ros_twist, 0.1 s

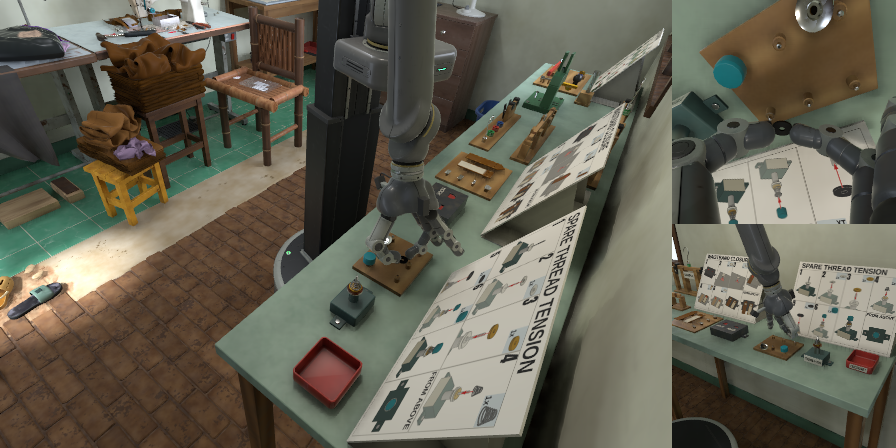R 482 -282 56, 28 -6 -96, 21 98 0, 13, tips 0 -21 158, 30 108 170, 0 16 160, -30 114 166. Camera 825 -748 603, -59 48 -65, 58 81 8

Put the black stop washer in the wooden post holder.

twist: {linear: {x: -0.012, y: 0.090, z: -0.043}, angular: {x: -0.03, y: -0.08, z: 0.24}}
gripper: {position: 0.000}
thumb: {thumb_x: 0.000, thumb_y: 0.000, thumb_z: 0.000}
index: {index_x: 0.000, index_y: 0.000, index_z: 0.000}
middle: {middle_x: 0.000, middle_y: 0.000, middle_z: 0.000}
ring: {ring_x: 0.000, ring_y: 0.000, ring_z: 0.000}
